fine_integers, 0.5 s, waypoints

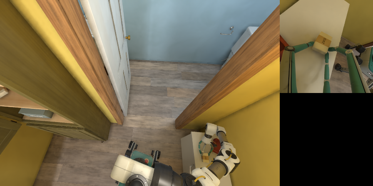R 324 -522 541, -65 -15 -75, -21 98 -2, 40, tips 0 -56 201, 10 7 199, -9 8 199. Base. Camera 97 12 1817, 45 16 -88, 33 -94 -1
32377,-52248,54056,2449,-24039,1149,4011,0,-5572,20102,962,674,19944,-915,759,19921,0,0,0

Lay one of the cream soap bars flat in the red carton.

35761,-56594,59861,7191,-24676,891,2526,0,-4247,19997,807,-263,19708,-716,-238,19702,-19,-17,-1
